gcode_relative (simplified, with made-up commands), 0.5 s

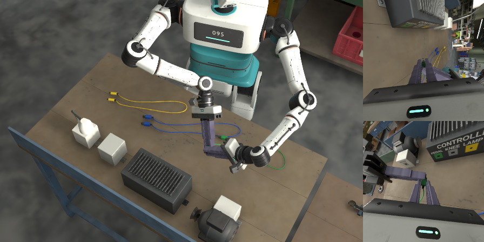R 499 68 112, 68 29 -68, -22 -79 -57, 17. L 525 70 116, -22 -79 -57, -15 -55 82, 13. Base. Camera 1412 267 1607, -55 -19 -82, -30 95 -2

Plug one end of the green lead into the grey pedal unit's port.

T1 G91 G1 X0.0 Y0.0 Z0.0 A0.0 B0.0 C0.0 S0.0
T2 G91 G1 X0.0 Y0.4 Z-0.1 A0.0 B0.0 C0.0 S31.5
